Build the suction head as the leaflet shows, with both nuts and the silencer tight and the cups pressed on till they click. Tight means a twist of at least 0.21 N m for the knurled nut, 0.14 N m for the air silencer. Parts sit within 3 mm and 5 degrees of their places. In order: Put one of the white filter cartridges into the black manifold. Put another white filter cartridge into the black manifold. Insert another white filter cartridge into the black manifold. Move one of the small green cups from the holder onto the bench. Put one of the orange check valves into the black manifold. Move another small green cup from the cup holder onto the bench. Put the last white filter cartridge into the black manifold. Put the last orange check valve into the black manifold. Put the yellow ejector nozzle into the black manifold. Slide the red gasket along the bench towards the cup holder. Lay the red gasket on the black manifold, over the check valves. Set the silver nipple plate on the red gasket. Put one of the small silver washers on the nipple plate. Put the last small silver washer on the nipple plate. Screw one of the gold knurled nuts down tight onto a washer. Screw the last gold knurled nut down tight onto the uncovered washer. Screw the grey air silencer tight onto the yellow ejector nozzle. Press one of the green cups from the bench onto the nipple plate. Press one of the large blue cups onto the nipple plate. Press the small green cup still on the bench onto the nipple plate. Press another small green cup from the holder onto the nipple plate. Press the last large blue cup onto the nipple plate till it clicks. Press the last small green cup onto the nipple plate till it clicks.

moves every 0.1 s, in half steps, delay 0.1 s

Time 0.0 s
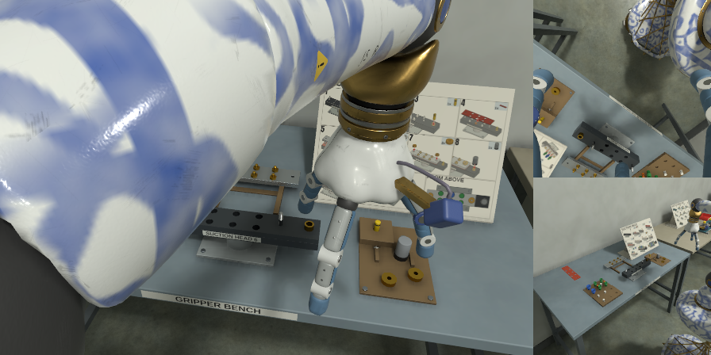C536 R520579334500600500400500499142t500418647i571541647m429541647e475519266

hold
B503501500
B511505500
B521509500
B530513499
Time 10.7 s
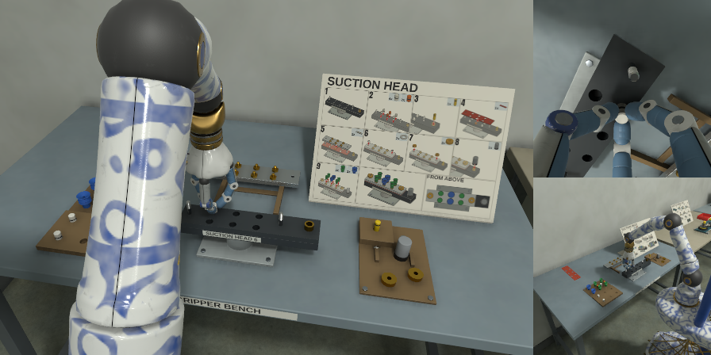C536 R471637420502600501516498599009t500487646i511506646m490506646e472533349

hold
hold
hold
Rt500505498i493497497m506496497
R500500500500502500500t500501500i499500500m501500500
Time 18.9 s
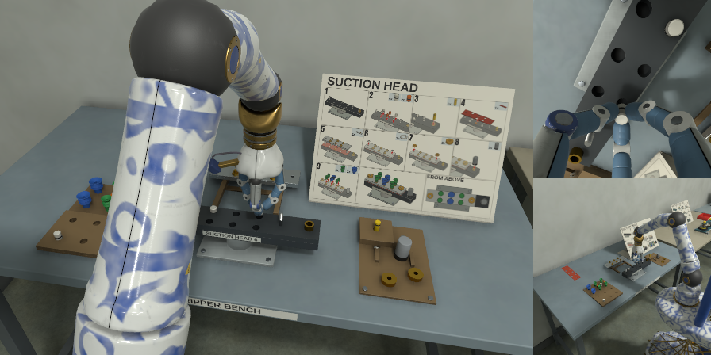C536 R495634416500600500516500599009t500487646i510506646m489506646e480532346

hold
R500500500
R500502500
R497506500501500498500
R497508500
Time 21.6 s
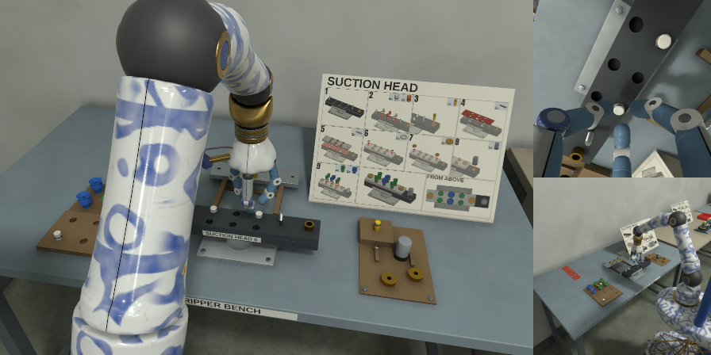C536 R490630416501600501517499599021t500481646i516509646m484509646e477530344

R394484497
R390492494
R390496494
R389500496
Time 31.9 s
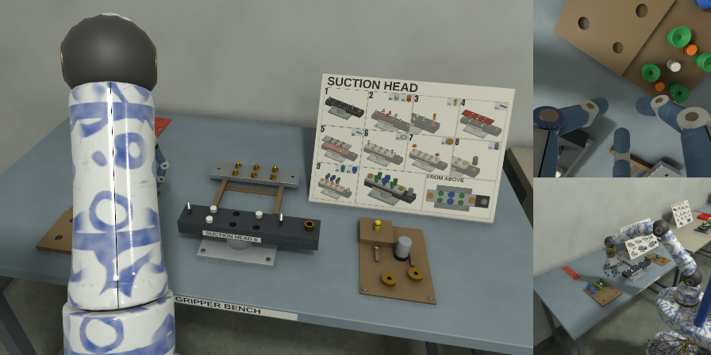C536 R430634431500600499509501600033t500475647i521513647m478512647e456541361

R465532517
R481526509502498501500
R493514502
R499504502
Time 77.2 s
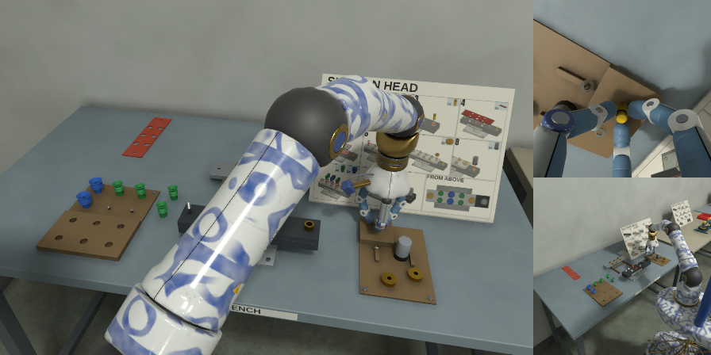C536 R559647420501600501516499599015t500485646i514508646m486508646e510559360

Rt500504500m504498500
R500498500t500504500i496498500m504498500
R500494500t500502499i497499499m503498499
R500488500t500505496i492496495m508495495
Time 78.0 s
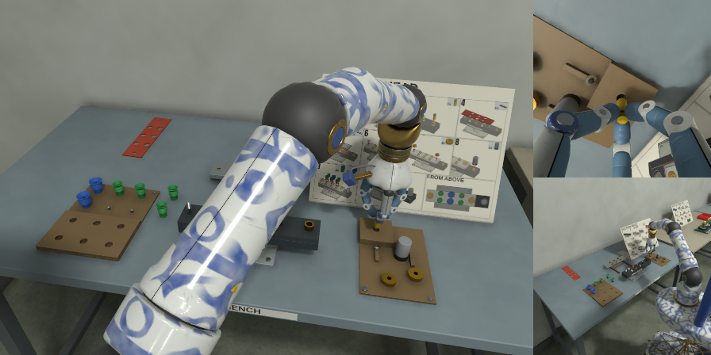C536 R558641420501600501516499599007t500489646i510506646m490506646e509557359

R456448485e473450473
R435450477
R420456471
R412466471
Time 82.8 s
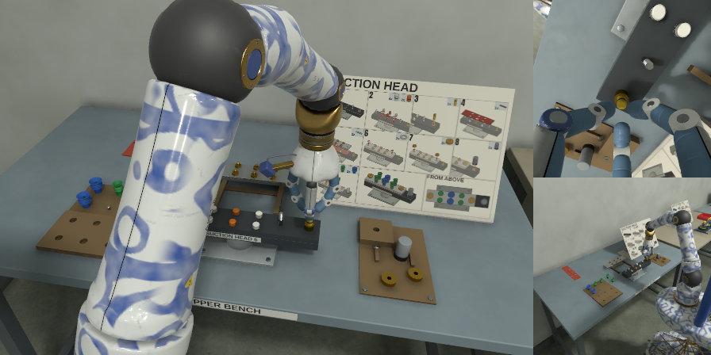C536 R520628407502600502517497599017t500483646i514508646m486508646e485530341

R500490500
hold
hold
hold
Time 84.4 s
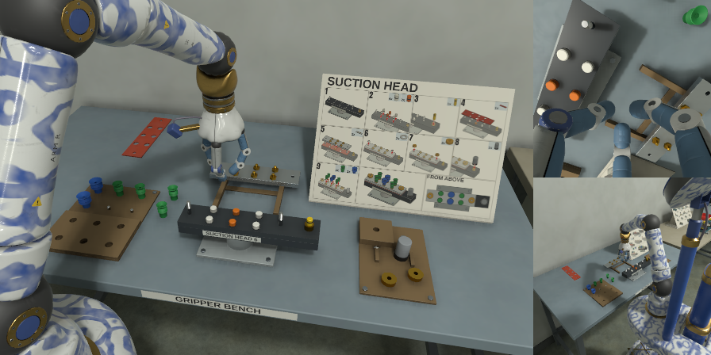C536 R475625435502600502517498598018t500483646i515509646m485509646e441530366

B514523500
B507512500
hold
hold
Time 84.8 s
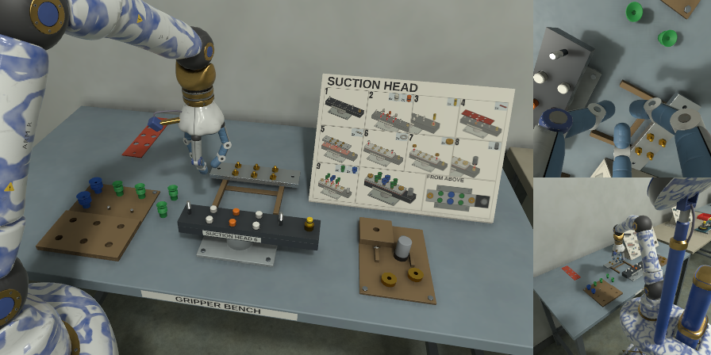C536 R466625440502600502517498598018t500483646i515509646m485509646e431530372

hold
hold
hold
R493502510503500500500t500498500i501501500m498501500
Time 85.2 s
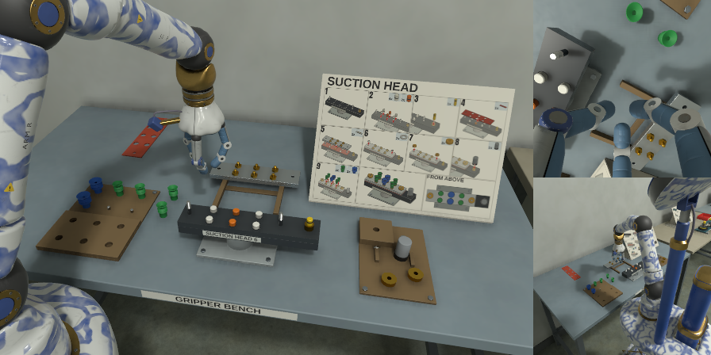C536 R466625440502600502517498598018t500483646i515509646m485509646e431530372

R482504524504498501500t500492500i506504500m493504500
R472506539507496500500t500489500i509505500m491505500
R463508550508496499500t500492500
R453510565510496500500
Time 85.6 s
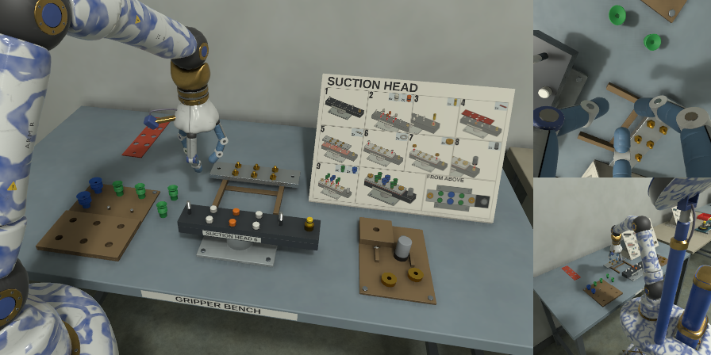C536 R462626446502600506516494599034t500474646i521512646m479512646e430530374

R445512576512496501500
R444516580513496499500
R444516580513494499500
R442516579514494501500
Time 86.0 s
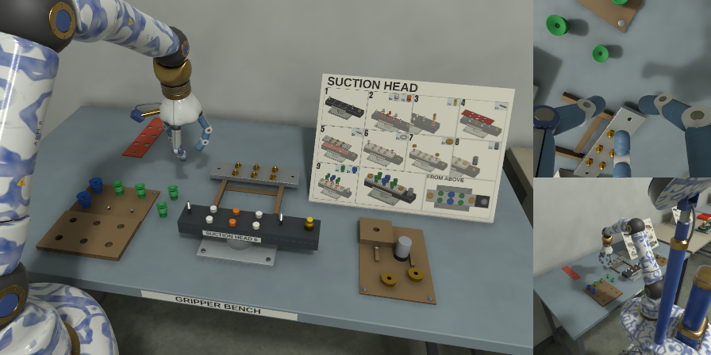C536 R451629462502599513513486598039t500472646i524514646m476514646e429534381

R441516581516496499500
R441518581516496499500
R443518582513494499500
R444520580513494499500
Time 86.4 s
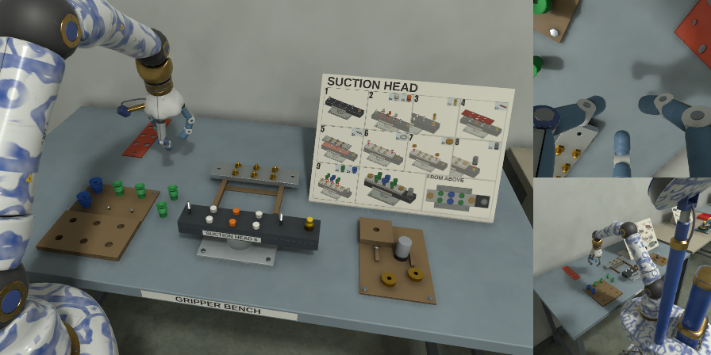C536 R439633480501597523509477597039t500472646i524514646m476514646e425540390

R444522580516496499500
R444522580516496499500
R445524579514494498500
R445528579514496498500
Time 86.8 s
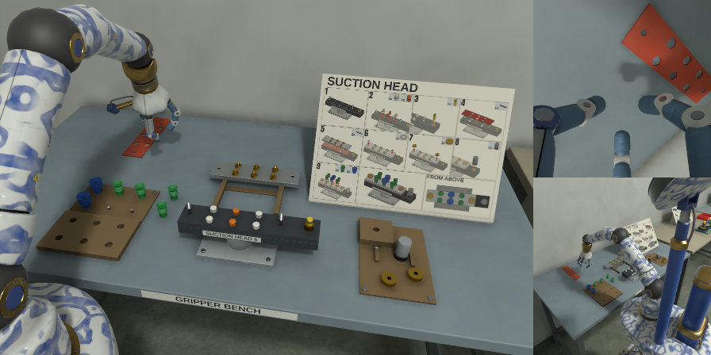C536 R426637498501595531505469595040t500472646i524514646m476514646e421549400

R446532574513496499500
R454532563510496500500
R466532550508498499500
R479528532
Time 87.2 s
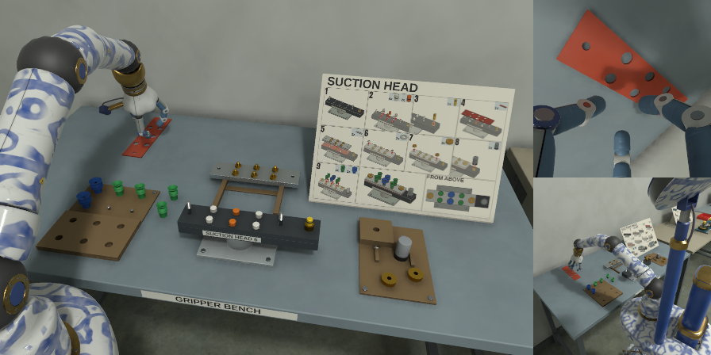C536 R416644512501593538503462593040t500472646i524514646m476514646e415562410

R487524518
R497514508503498500500
hold
R500498500502500501500
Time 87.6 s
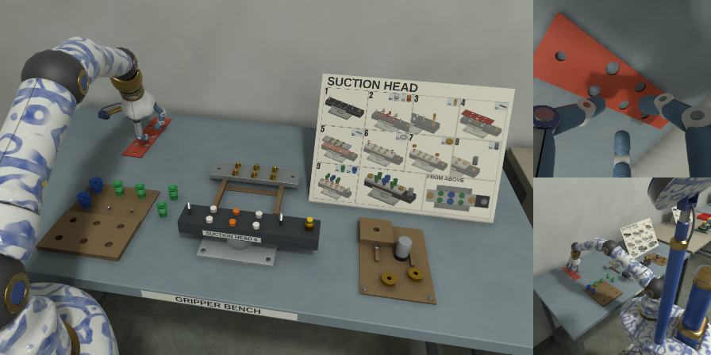C536 R414648516501592539502461592040t500472646i524514646m476514646e413568413

R500498500
R500500500
R500504500
R497508500
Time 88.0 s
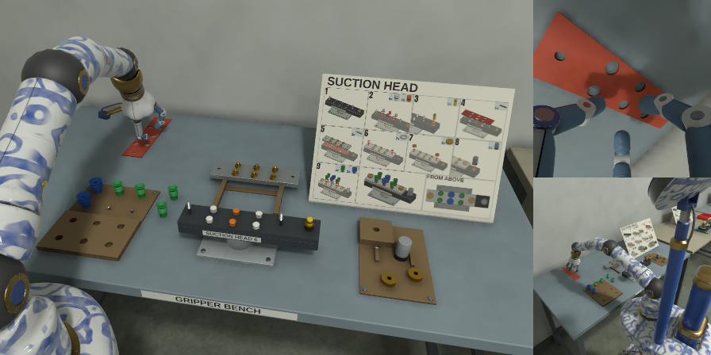C536 R414648516501592540502460592040t500472646i524514646m476514646e414568413

R496508502
R497508500
R500510500
R501510498
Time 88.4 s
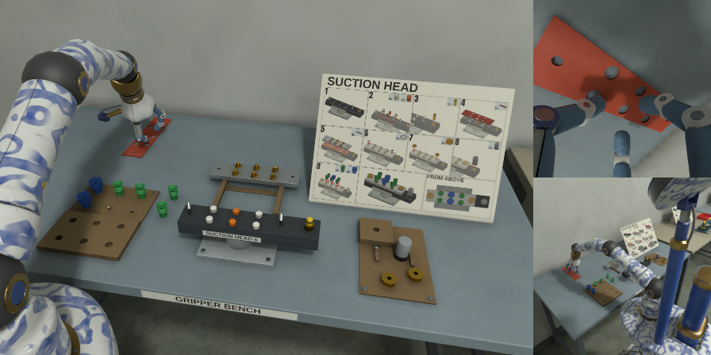C536 R413650516501592540502460592040t500472646i524514646m476514646e413569413

R500508500
R500508500
R500510500
R500510500
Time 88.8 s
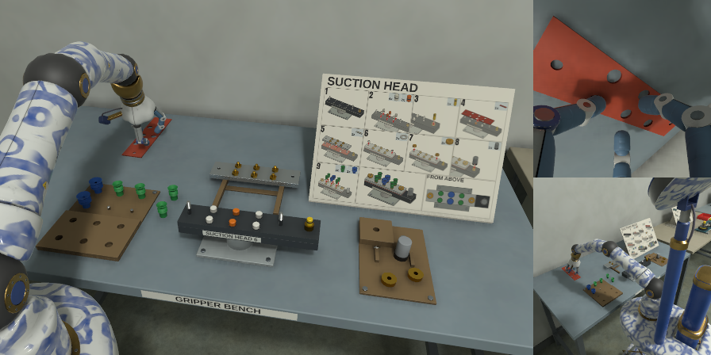C536 R413652516501592540502460592039t500473646i524514646m476514646e413570414

R500498500i500500501
Rt500498501
Rt500498501
hold
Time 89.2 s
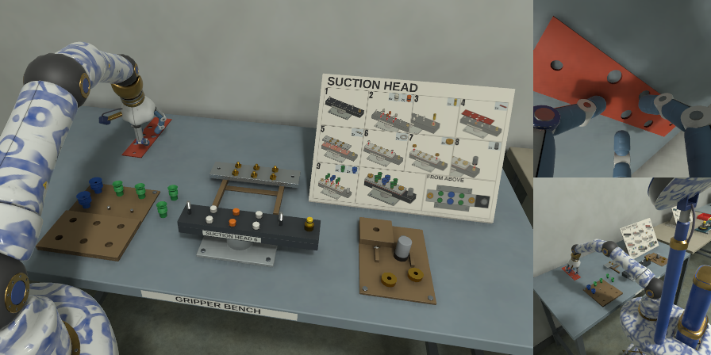C536 R413652516501592540502460592039t500473646i524514647m476514646e413570414

R500500500
hold
R500500497
R500502490
R500502480
R500502476
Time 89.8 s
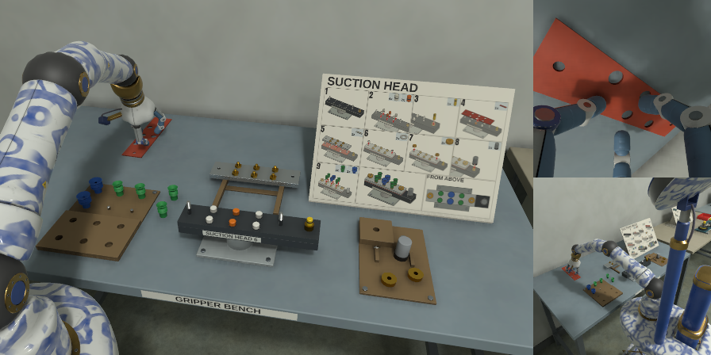C536 R413652515501592540502460592039t500473646i524514647m476514646e413569413

R500502476t500497501
R499502474
R500502473t500496501
R500502476
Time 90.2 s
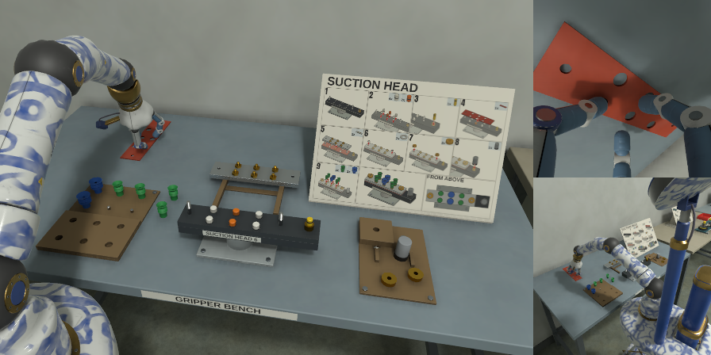C536 R413652510501592540502460592038t500475646i524514647m476514646e413563410

R500502476t500495502
R500502476t500494502
R499502474t500493502
R500502476
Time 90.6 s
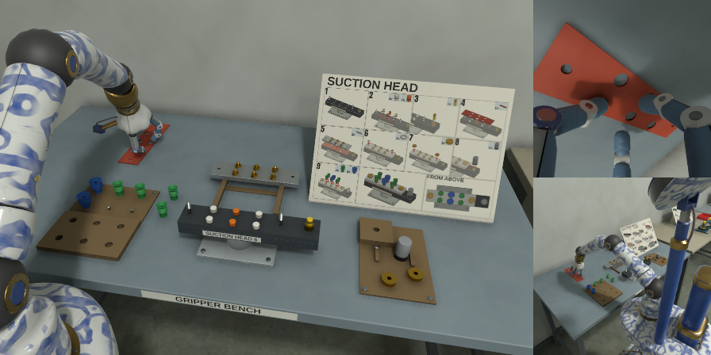C536 R413652505501592540502460592038t500475646i524514647m476514646e413558407

R500504476t500492502
R500504476
R500502476t500492502
R499502484t500491502
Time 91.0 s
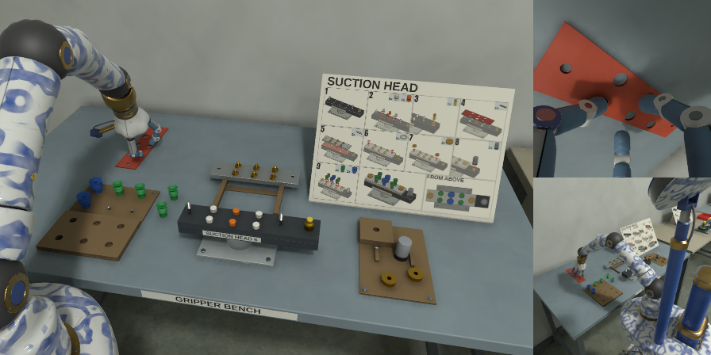C536 R413653500501592540502460592038t500474646i524514647m476514646e413554405

hold
Rt500492502
R500504500
R500498500t500488502i503502499m497502500
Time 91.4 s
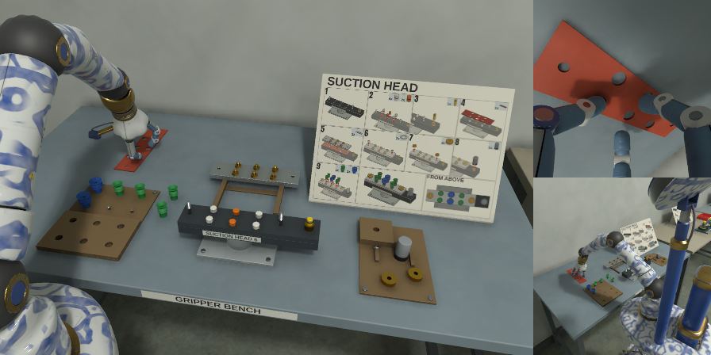C536 R413652498501592540502460592039t500472646i524514647m476514646e413553404

R500494500t500481502i508505500m492505501
R500488500t500475500i512507500m487507500
R500480500t500473499i513508500m487507500
R498476499500502500500t500479498m491505500
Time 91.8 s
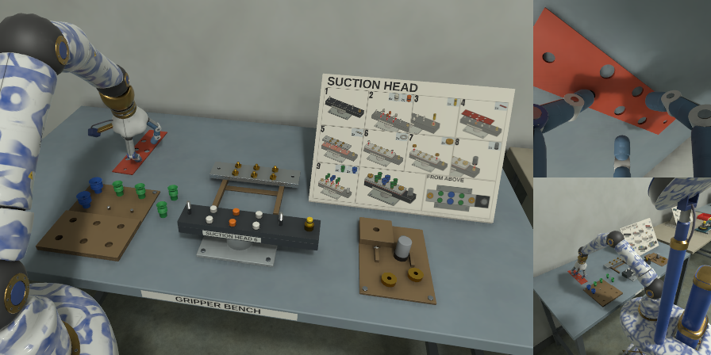C536 R413650498501592540502460592065t500454647i533519647m467519647e413552403

R496480492492504501500t500497499i505503500
R491490481483508503500t500510500
R489498475475510504500t500512501
R485506469468512504500t500508501
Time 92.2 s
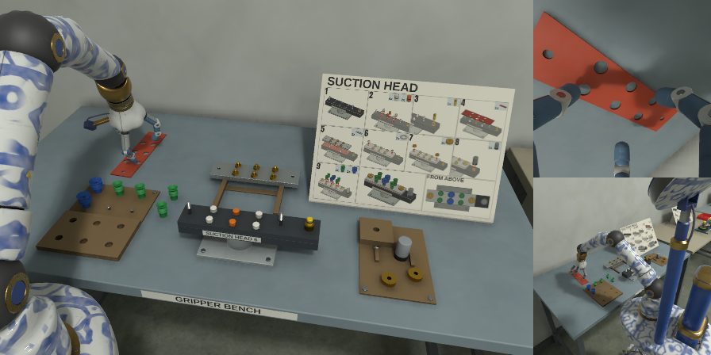C536 R412647496501594534505466594081t500445646i539523647m461523647e412551402

R484510468465514504500
R484512468466514502500t500502500
R488514472472512502500
R491514479480510500500
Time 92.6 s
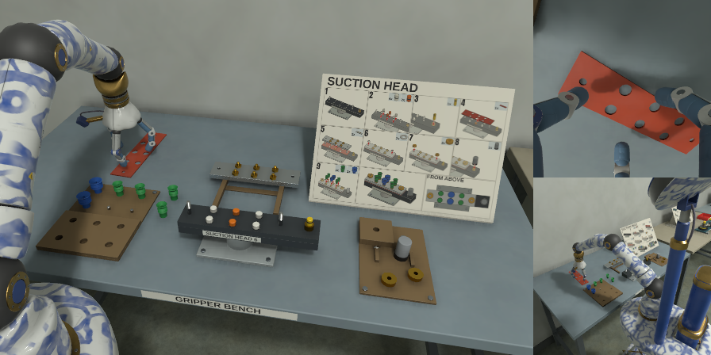C536 R408649487500600508516492598076t500454647i540523647m460523647e410556406

R495512486487506501500
R496508492493502500500
R500506497
hold
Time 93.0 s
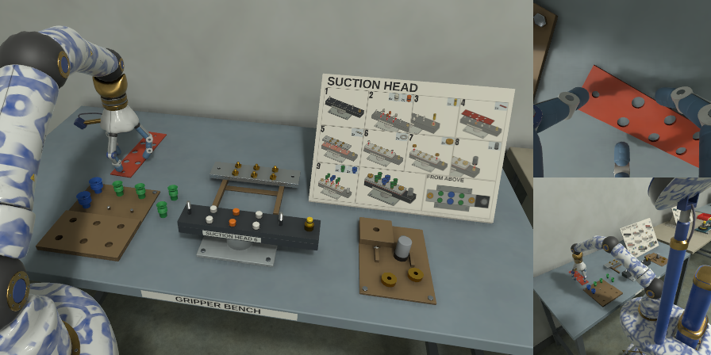C536 R407652485500600500520500598076t500454647i540523647m460523647e409560409

R500500500
hold
hold
R501498498500502500500
R498496489500504500500
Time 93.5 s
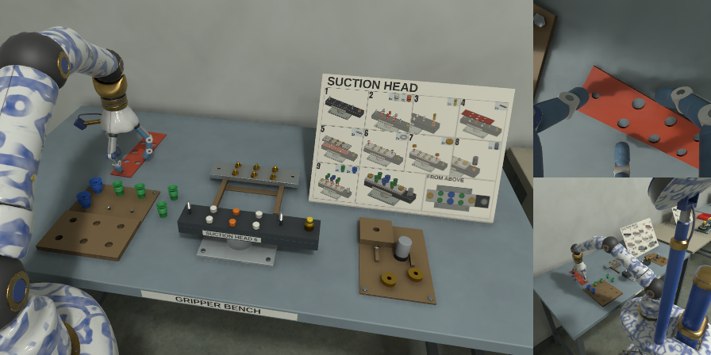C536 R407652485500600500520500598076t500454647i540523647m460523647e409560409

R496494478500506500500
R497494473
R498496476
R498498486
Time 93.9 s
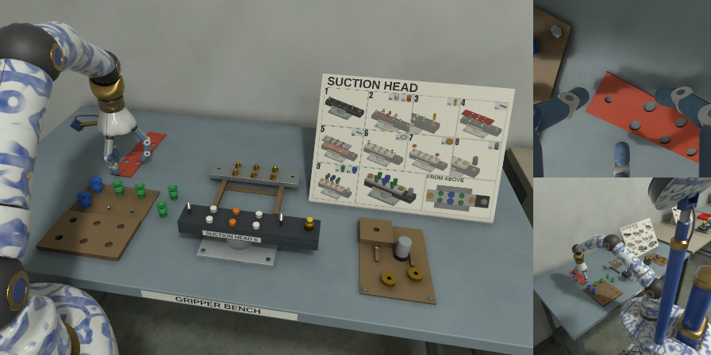C536 R406651481500600500523500597076t500454647i540523647m460523647e409556406

hold
hold
hold
R500502500
R500508500500500503500
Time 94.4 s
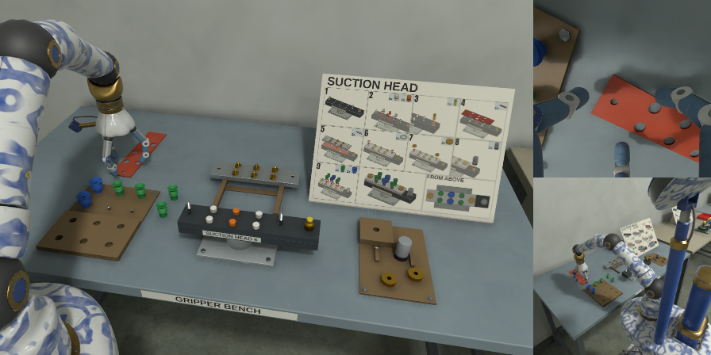C536 R406651479500600500523500597076t500454647i540523647m460523647e409555405

R499510502
R499510502
R500510500
R501510498
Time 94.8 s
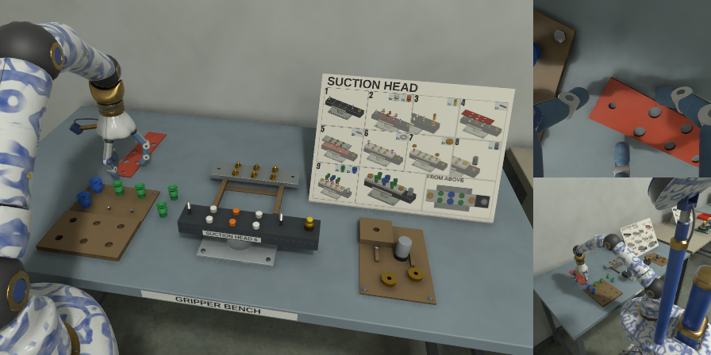C536 R406653479499600500523500597076t500454647i540523647m460523647e409555406

R501510498
R500510500
R500508500
R500500500
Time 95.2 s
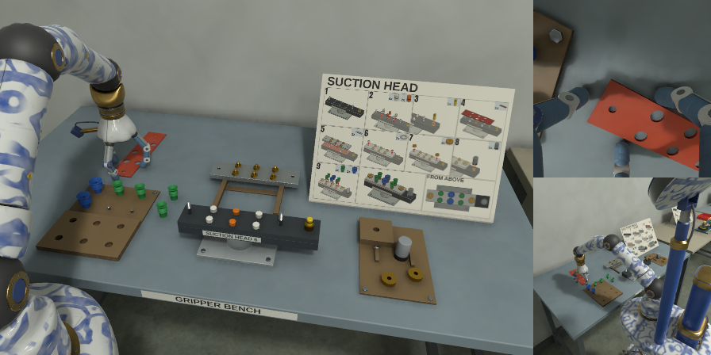C536 R406655479499600500523500597075t500454647i540523647m460522646e409556406

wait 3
Rm499501500
hold
Rt500504500i497498500m503498500
Rt500510500i492495500m508495500
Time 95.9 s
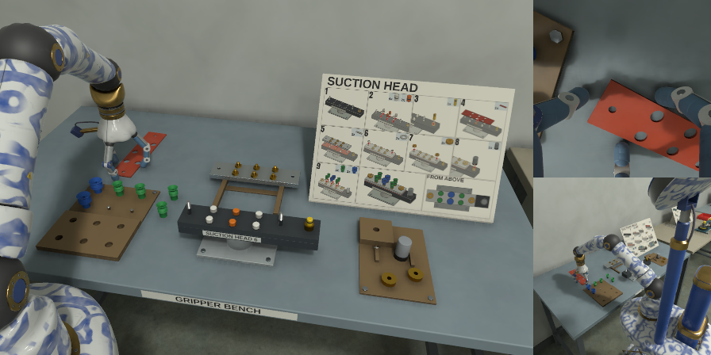C536 R406655479499600500523500597076t500454647i540523647m460523647e409556406

R500502500t500512500i490494500m510494500
Rt500504500i497498500m504498500
R500502500t500505499i493496499m507496499
Rt500509497i487493496m513493496
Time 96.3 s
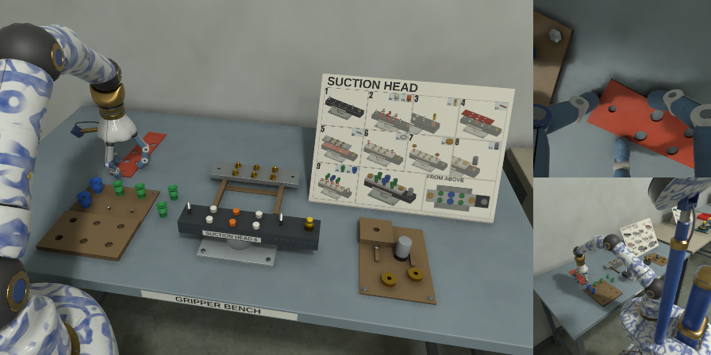C536 R406655479499600500523500597059t500464647i533519647m467519647e409556406

Rt500514496i481490494m519489494
Rt500511497
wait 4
R500500500
R500496500
R500490500
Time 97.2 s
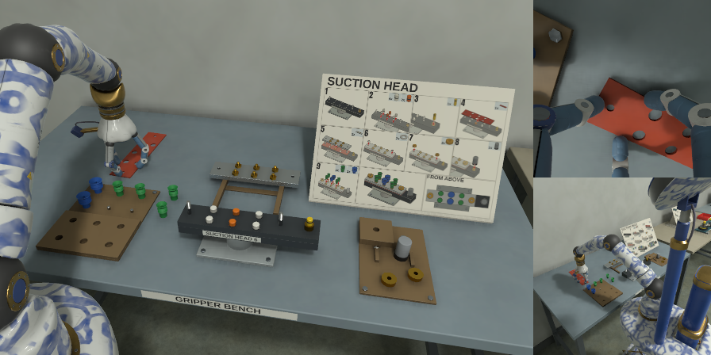C536 R406655479499600500523500597051t500471645i531516646m468516646e409556406

R500480500
R502470497500498500500
R515458489500490500500
R531448478500482500500
